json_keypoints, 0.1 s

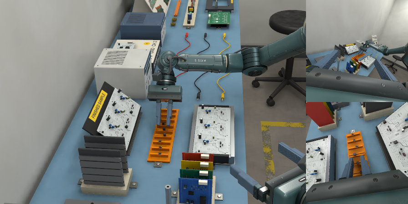R 559 -180 49, 6 70 -71, 100 -8 0, 21. L 335 329 320, 55 -83 -7, -83 -55 0, 110. Base. Camera 467 989 881, 9 -84 -54, -100 -7 -5
{"right": {"points": [552.3, -263.3, 134.9, 538.5, -178.0, 49.1, 579.4, -181.2, 49.2]}, "left": {"points": [268.9, 429.4, 328.8, 280.6, 293.7, 320.2, 389.1, 365.3, 320.5]}, "base": [0.0, 0.0, 0.000]}

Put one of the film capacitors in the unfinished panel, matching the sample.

{"right": {"points": [552.8, -262.6, 133.6, 538.5, -177.9, 47.3, 579.5, -181.1, 47.2]}}
